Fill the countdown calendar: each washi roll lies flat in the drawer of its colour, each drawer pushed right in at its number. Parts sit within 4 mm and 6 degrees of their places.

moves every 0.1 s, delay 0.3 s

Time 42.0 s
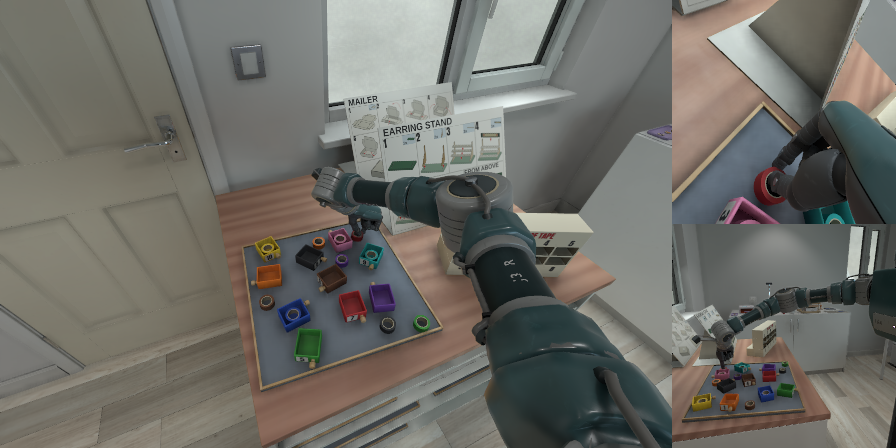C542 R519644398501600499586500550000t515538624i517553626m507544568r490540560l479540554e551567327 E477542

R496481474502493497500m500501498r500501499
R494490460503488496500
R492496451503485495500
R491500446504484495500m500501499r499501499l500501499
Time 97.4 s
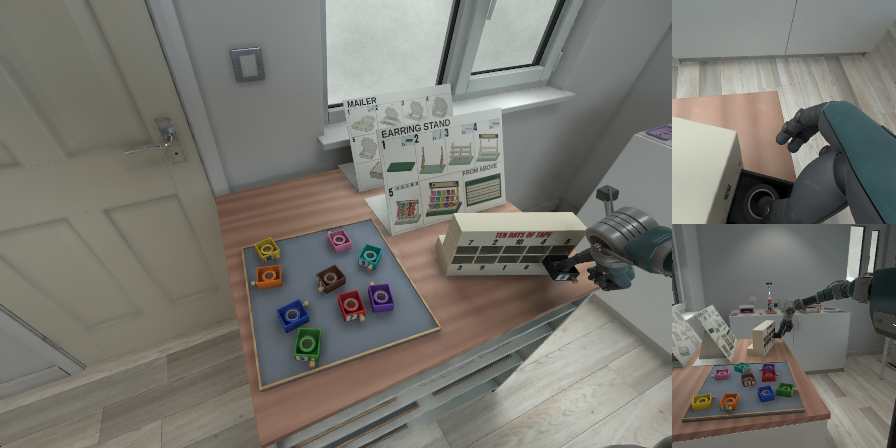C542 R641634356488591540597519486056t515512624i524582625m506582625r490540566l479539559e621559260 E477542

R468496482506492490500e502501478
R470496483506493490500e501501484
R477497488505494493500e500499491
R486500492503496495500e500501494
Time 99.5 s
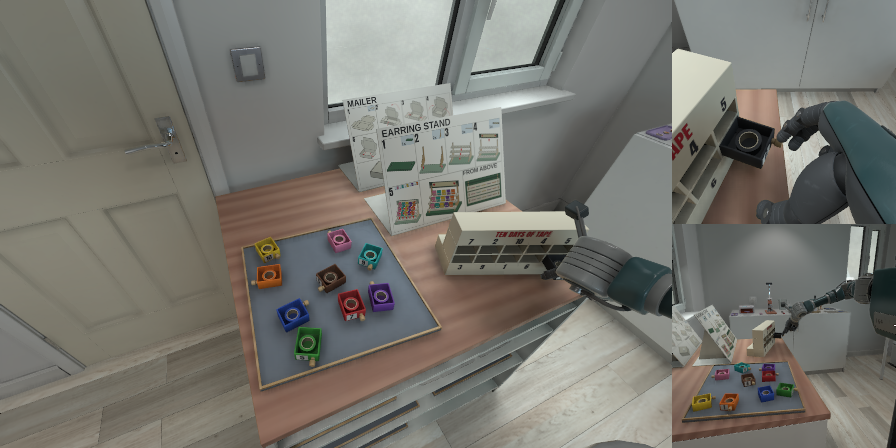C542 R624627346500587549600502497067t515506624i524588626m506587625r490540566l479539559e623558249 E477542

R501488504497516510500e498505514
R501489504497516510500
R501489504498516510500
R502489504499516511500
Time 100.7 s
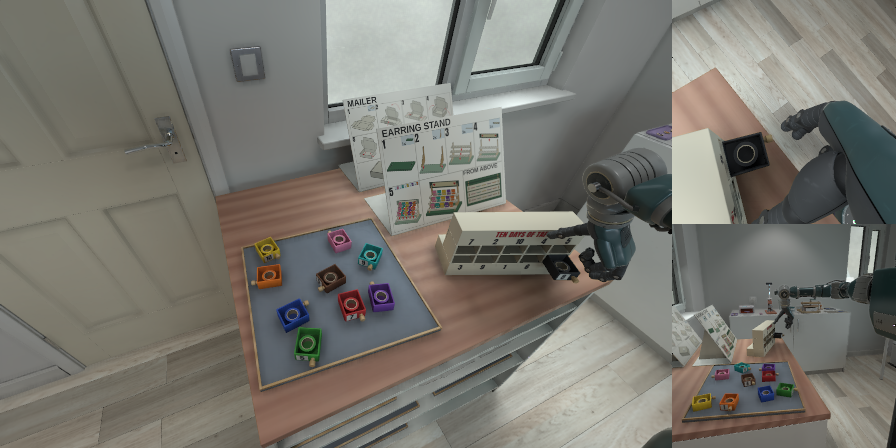C542 R626615352489589545567540437095t515492624i524602626m506601625r490540566l479539559e620559264 E477542

R503499506505516509500
R503501506506516508500
R503503506507516507500
R502505505507516507500e499505500
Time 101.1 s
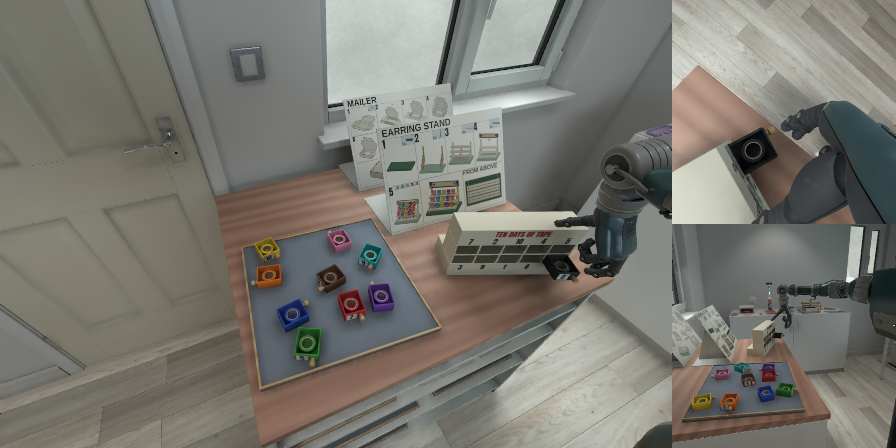C542 R628613356489585552544551426095t515492624i524602626m506601625r490540566l479539559e620559267 E477542

R501506504507516507500
R501506504507515507500
R501505501505511505500
R500503500503507503500
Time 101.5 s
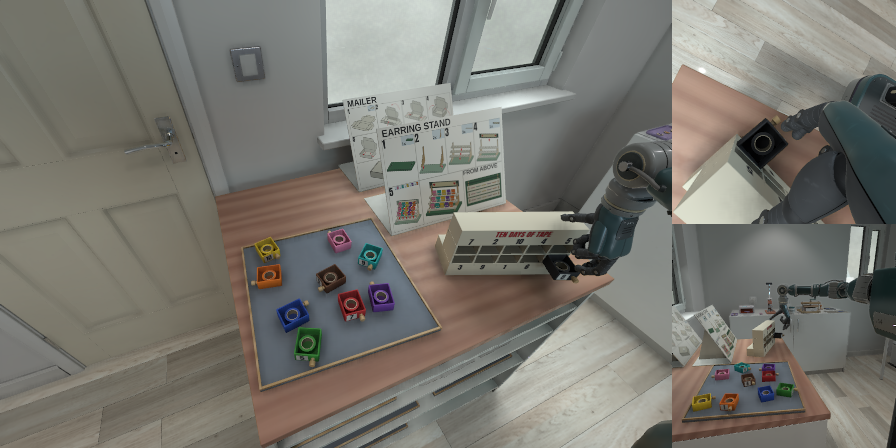C542 R630614359493578562520562424095t515492624i524602626m506601625r490540566l479539559e619560267 E477542

R499501499502504501500
hold
R499499499
hold
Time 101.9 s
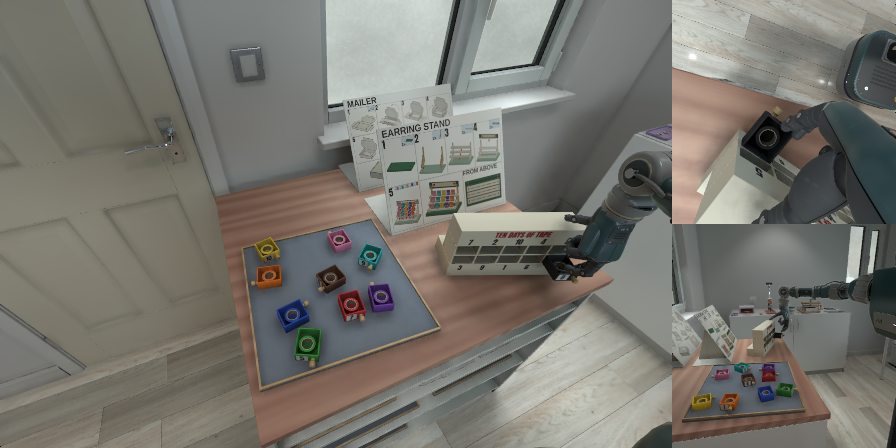C542 R630616361498573568502568427095t515492624i524602626m506601625r490540566l479539559e620561266 E477542

hold
R499502498
R500506497
R500508494
R499508491502500500500
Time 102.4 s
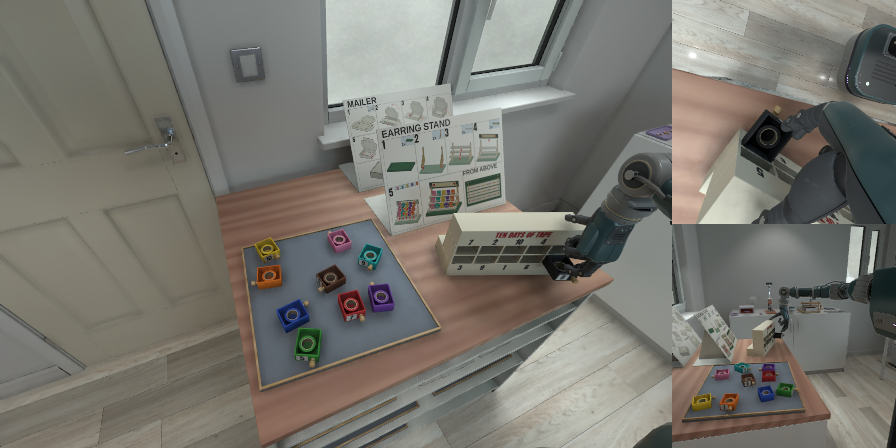C542 R630616361499573569501569427095t515492624i524602626m506601625r490540566l479539559e620561265 E477542

R499509491504500500500
R500511491506500500500
R500512494507500500500
R500512496509500500500t500509503
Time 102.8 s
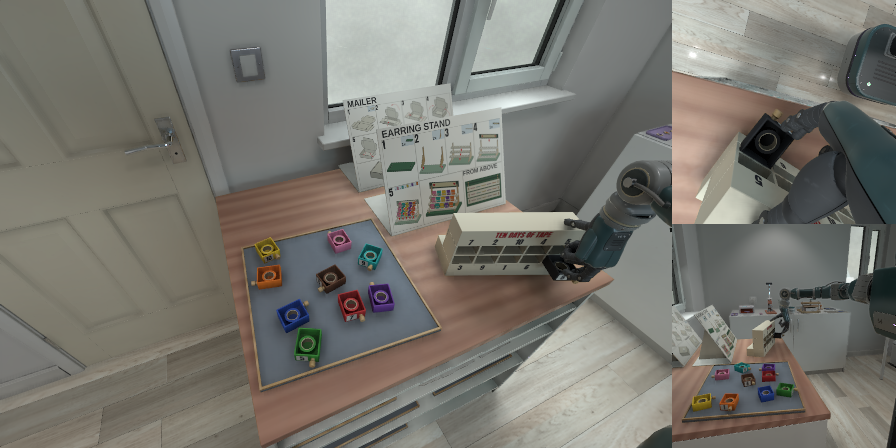C542 R630619359499572569501569428096t515490624i524602626m506601625r490540566l479539559e620561263 E477542

R500507501509500500500t501513504
R500502505509500500500t501517505
R500500508511500500500t501519506
R500500509511500500500t501519505i500496501
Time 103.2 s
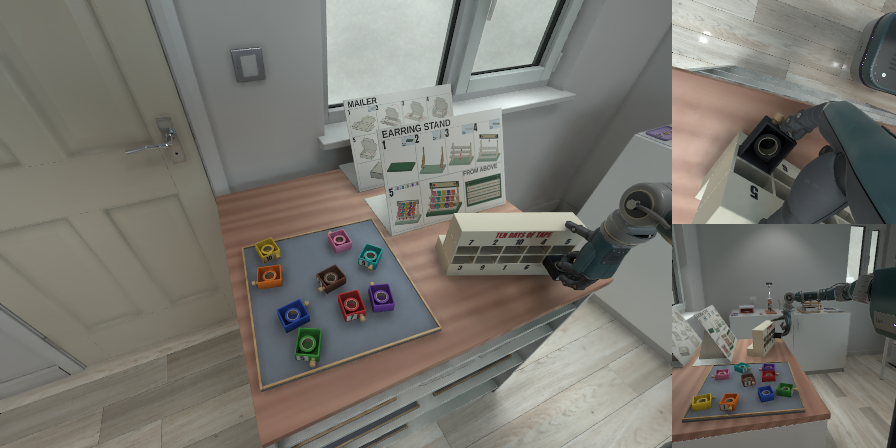C542 R631623358499564577501577436096t515481620i524602626m506601625r490540566l479539559e622563257 E477542

R500500507508500500500t501518504
Rt501516504i500495501m501496501
Rt502514503i500495501
Rt502514503i500495501m501496501
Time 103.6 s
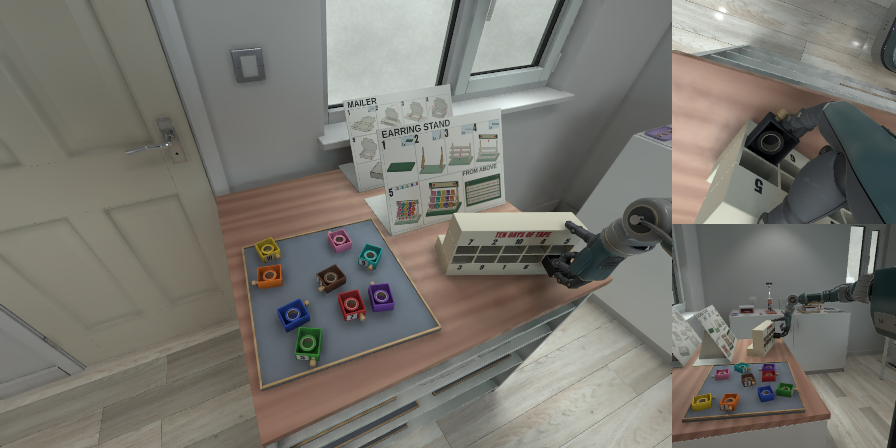C542 R631623361499552585501585448096t514488623i524605625m506604625r490540566l479539559e622565253 E477542

R499502502i500495501
R499500500t502514503i500495502m501496501
R500497498499500499500t502514503m501496501
R500494498496500499500t502514503i500495502e500500505
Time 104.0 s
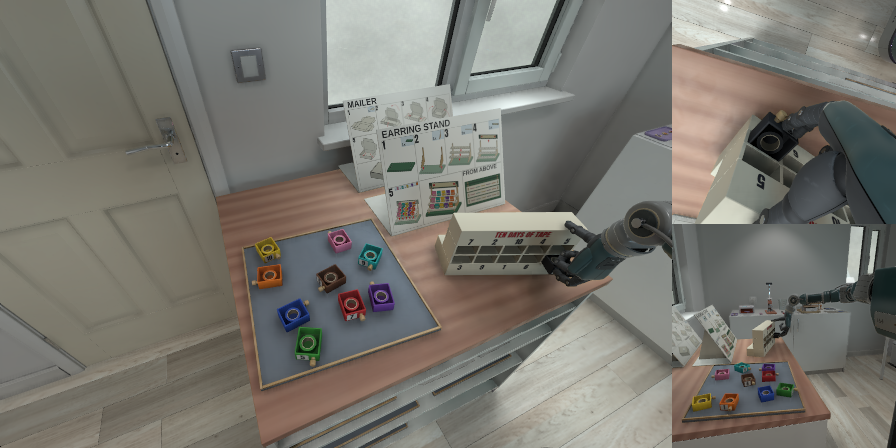C542 R631622362499550587501587450096t514491624i524603625m506603625r490540566l479539559e622565253 E477542

R499491500493500500500t501506502i500494501m500496500e499499511
R499490503491500500500t500499500i500497500m499496500
R499490505490500500500i500503499m499501499
R498495503492500500500t500505501i500501500m500497500r500500499l500500499
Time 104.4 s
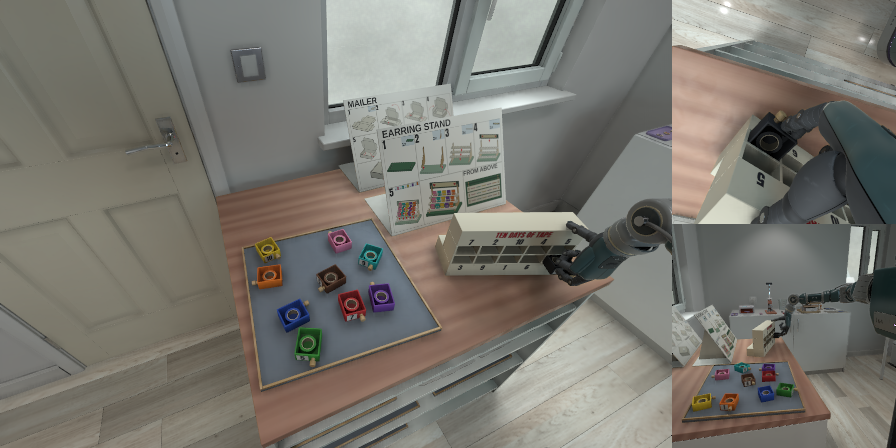C542 R631620361499552586501586448092t515495625i524601626m507601626r490540566l479539559e622565252 E477542

R498500500495500500500t500508501i500498501r500501498l500501498
R499505495499500499500t500501499i500496500m500498500r500500501l500500501
R499509493502500500500t500493498i500498499r500500501l500500501
R500512492505500500500t500495499
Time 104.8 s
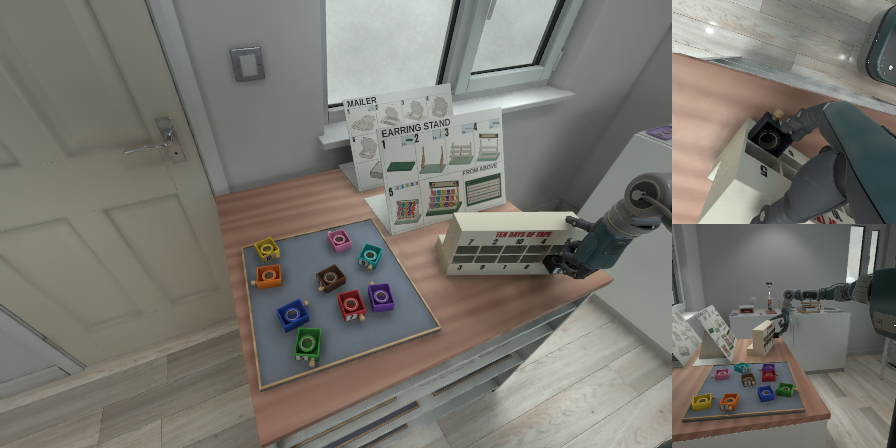C542 R630618362499562578501578438089t515496625i524600626m506598625r490540566l479539559e621563259 E477542

R500513494508500500500t500510502i500501500m500496500r500500499l500500499
R500511498509500500500t500514503r500500498
R500508500509500500500l501500498
R500505503512500500500r500501498
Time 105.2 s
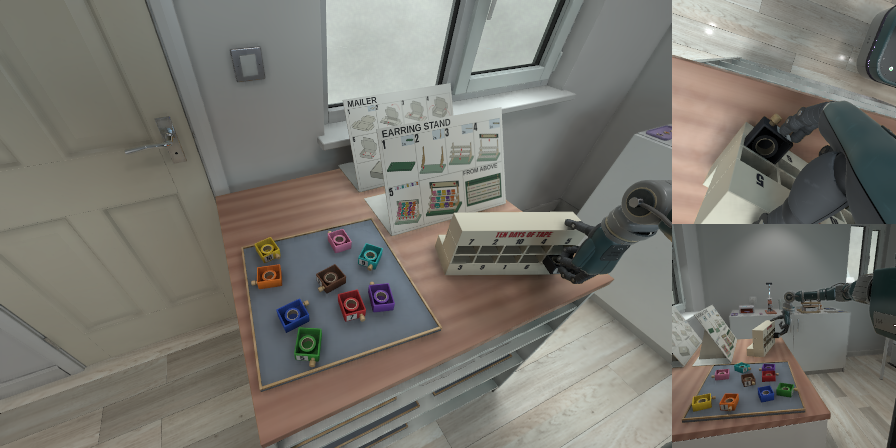C542 R631621360499560580501580440093t515488623i524596626m506596625r490540566l478539560e622563256 E477542

R500504508515500500500r500501498l500501498e500510487
R500503511518500500500i500498500m500496500e499513487
R499503511518500500500i500499500e499512488
R499503510517500500500m500496501e498512488
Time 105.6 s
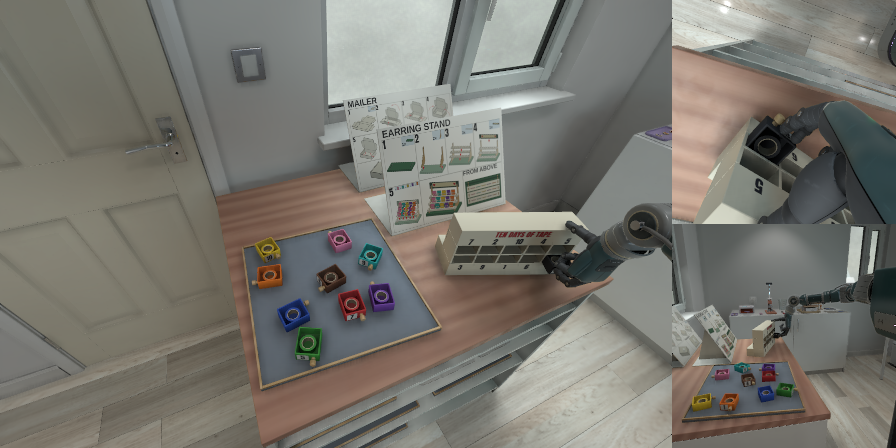C542 R631623361499548588501588452095t515487622i524598626m506595625r490540564l479539558e622565252 E477542

R499503509515500500500
R498502507510500500500t502512502r500500499
Rt502512502i500500501m500496501r500500498l501500499
Rt502513502l501500498
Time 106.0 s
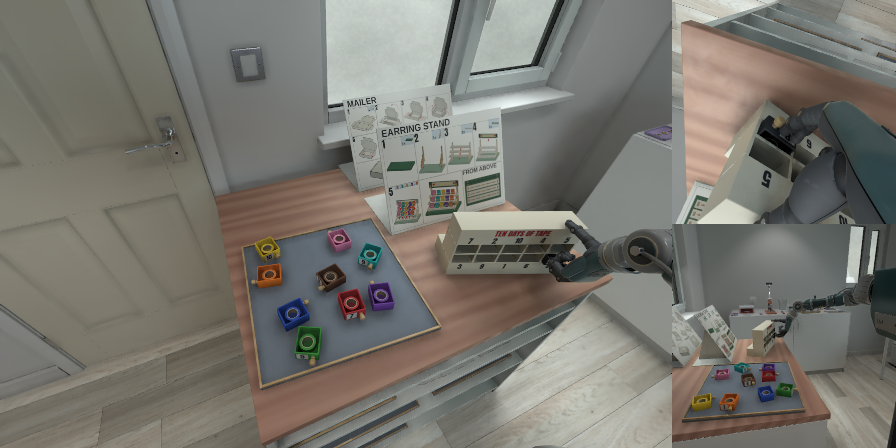C542 R631623365498527596501596473088t513492624i523595626m506595624r490541562l478540556e622570246 E477542

Rt501514502i500498500m500495500r500501498
R499500503
R499498501t501510502i500500499m500497501r499500500
R499496499500500500500t501504501i500503499m500502500r500500502l500500502
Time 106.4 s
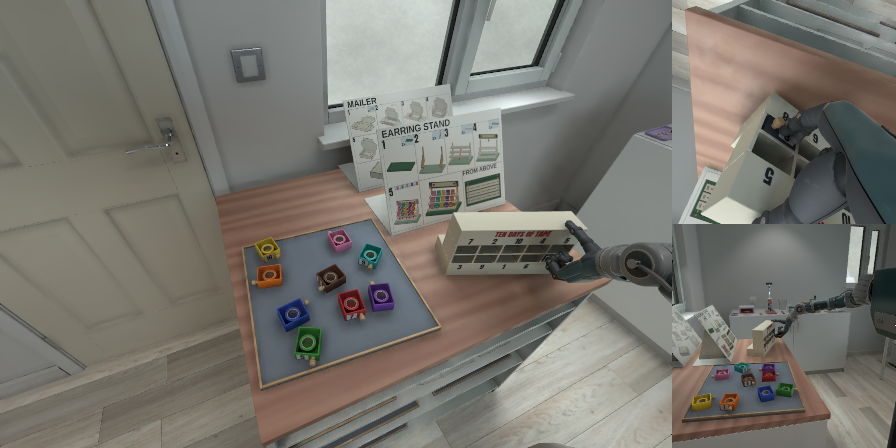C542 R631623366498519598501598481086t514494624i523595627m506594625r490541561l479540555e621571244 E477542

R499493497497500500500t501499500i500505499m500506500r500501504
R498489494493500500500t501497500m500506500r500501504
R497486491487500500500r500500502l500500502
R498486490483500499500r500499501
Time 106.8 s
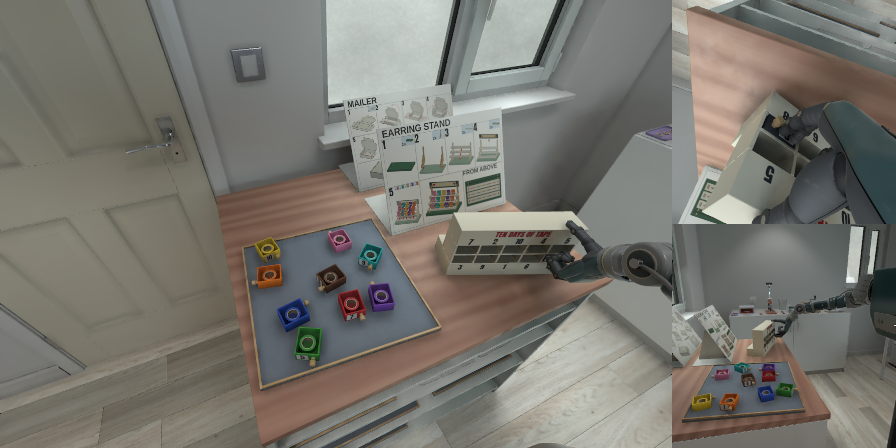C542 R631622365498519598501598481084t514496625i523596626m506594625r490541561l479540555e621571243 E477542

R499487491481500499500r500499501l500500502
R499488492481500500500e501489522
R498488492481502499500r500499501l500499501e500491523
R497488492482504498500t500501500i500497500m500498500r500499501e499491523
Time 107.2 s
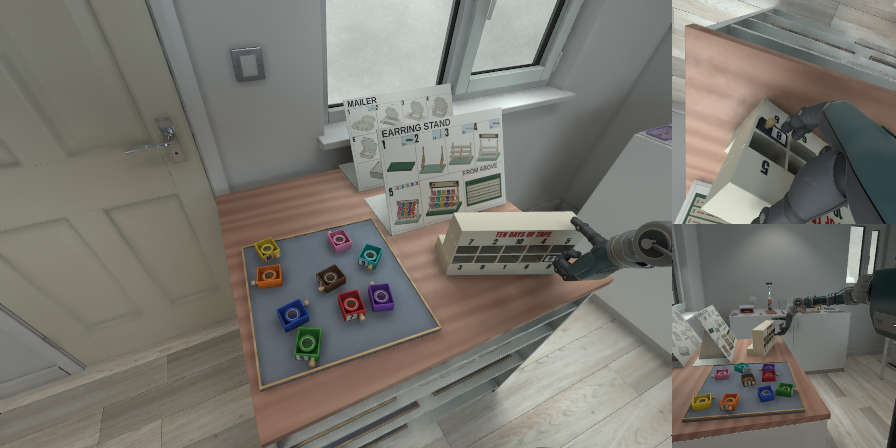C542 R631618362499535594501594465092t515493625i523600625m506600625r490542564l479540558e622567245 E477542

R494488492483506496500t500507500i500491500m500492500e498491523
R493489492484508494500t500510500i500488500m500488500
R493489492485510493500t500510500i500488500m500488500
R493490492485511493500t500509499i500495500m500495500
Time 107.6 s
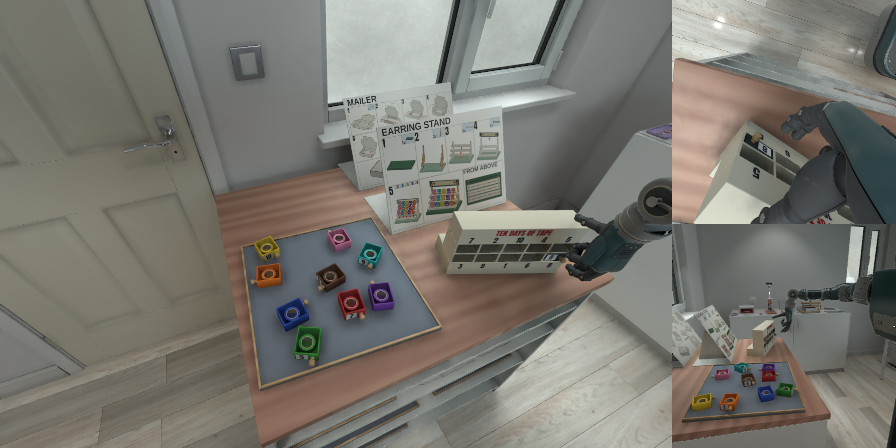C542 R630614357502559581501581441091t515494625i523599625m506600625r490540566l478539559e622562253 E477542

R493490492485511494500t500502500i500497500m500495500
R493490493485511494500t500503500
R493491493485511495500t500502500i500498500m500498500
R493492493486510496500t500511500i500494500m500496499r500500498l501500499
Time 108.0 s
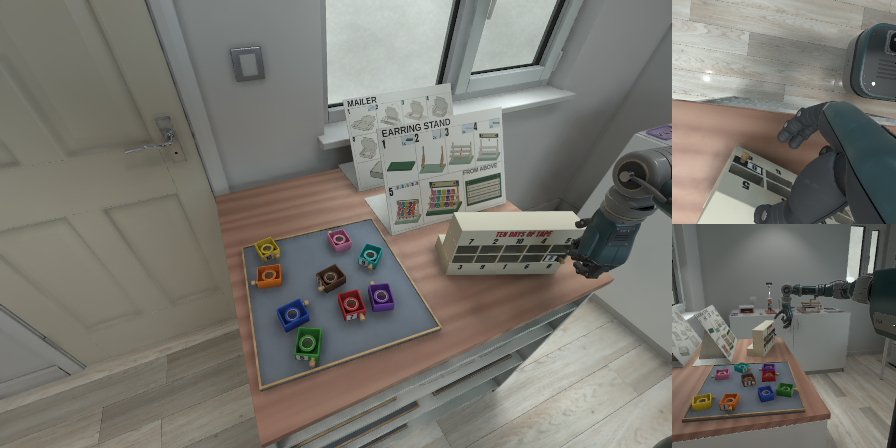C542 R629611353517575564498565424065t515506625i523585625m506587625r490540566l478539559e621559262 E477542

R495494494490508497500t500502500i501500500m500499500r499500500l501500500
R497496496494506498500m500501500r500500501
R499497497497503499500i500503500m500502500r500500501l500500501
hold
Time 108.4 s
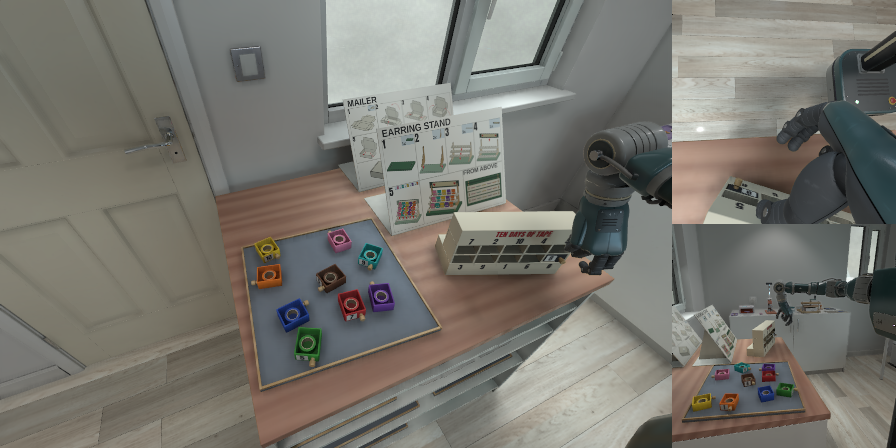C542 R627607350531585543490548413058t515511625i523582625m506583625r490540565l479539559e618557272 E477542

hold
hold
hold
B500500501
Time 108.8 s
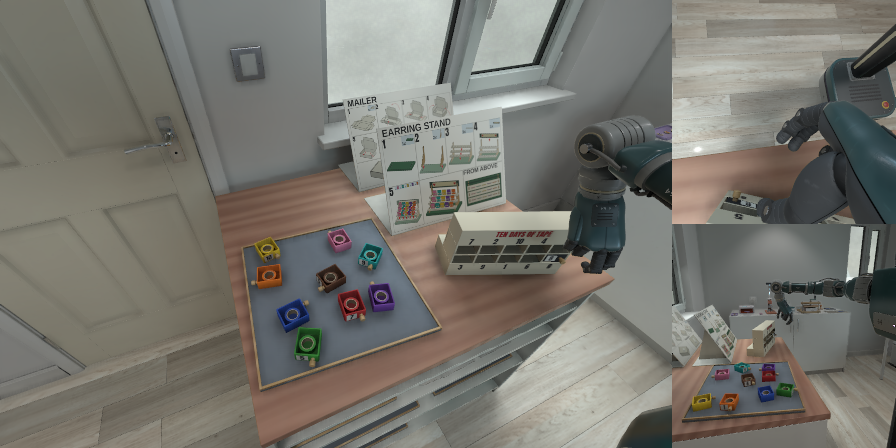C542 R626606349535586536486543411059t515510625i524584625m506584625r490540566l479539560e617556275 E477542

B499505509
B497513524
B495523542
B493530557
B491535566
B491537570
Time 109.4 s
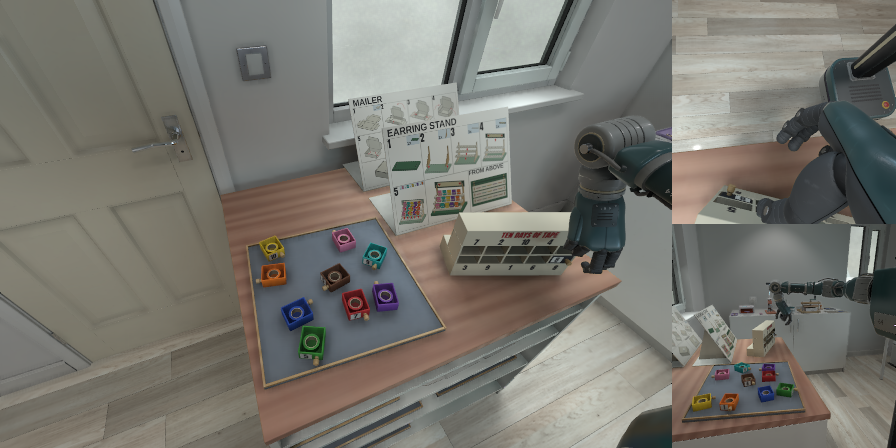C542 R626607349535586536486543411059t515510625i524584625m506584625r490540566l479539560e616556274 E477542

B491536568
B492532561
B493526550
B496518535
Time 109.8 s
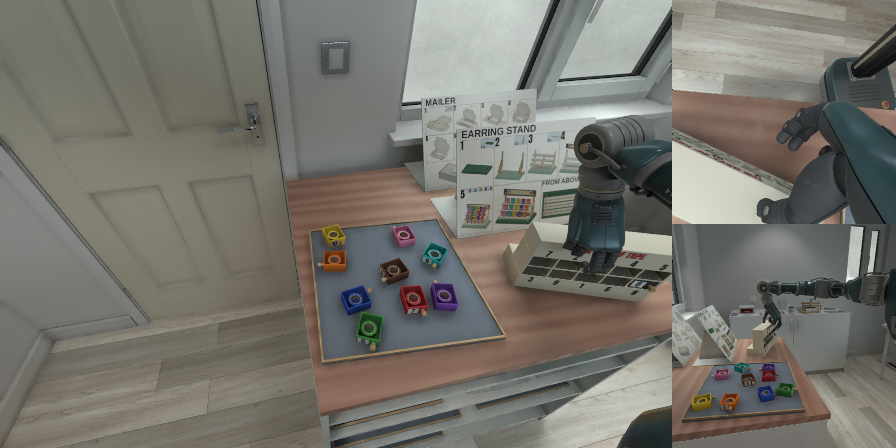C542 R626606349535586537487543411059t515510625i524584625m506584625r490540566l479539560e617556274 E477542

B498509518
B501504510
B506505517
B512512535
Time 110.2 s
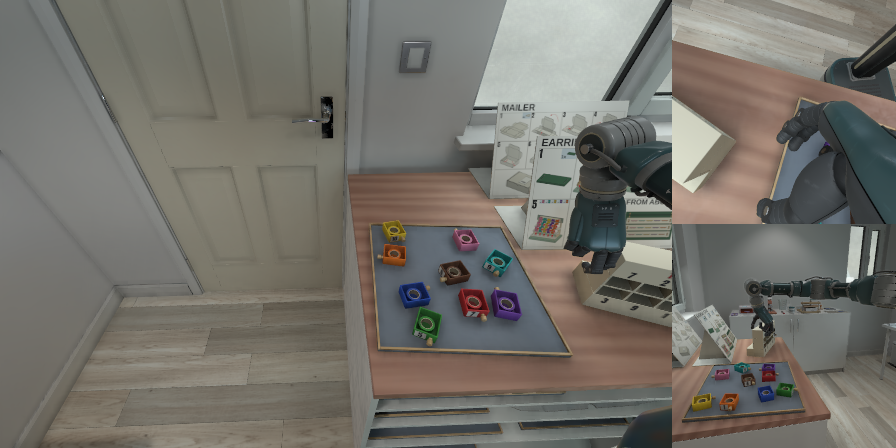C542 R627606349535586536486543411059t515510625i524584625m506584625r490540566l479539560e618556275 E477542

R494498500 B517519552
B520524564
B521526570
B521526571
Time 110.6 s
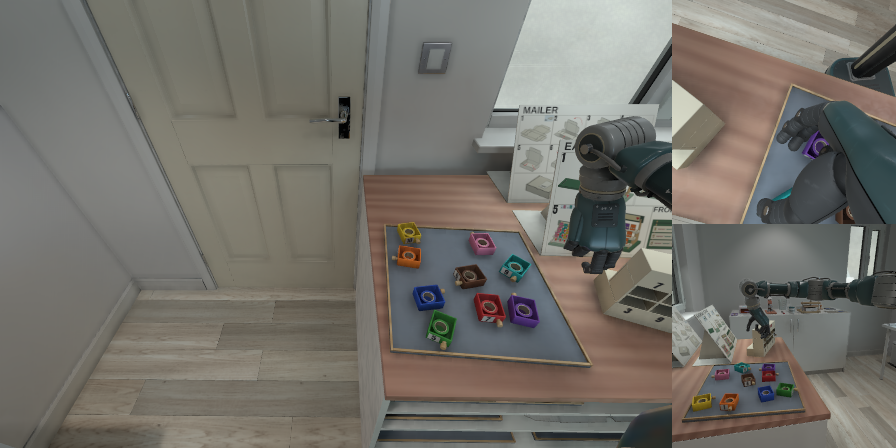C542 R626607349535586537486543411059t515510625i524584625m506584625r490540566l479539560e615556275 E477542

B520525566
B517521558
B514517546
B509511531
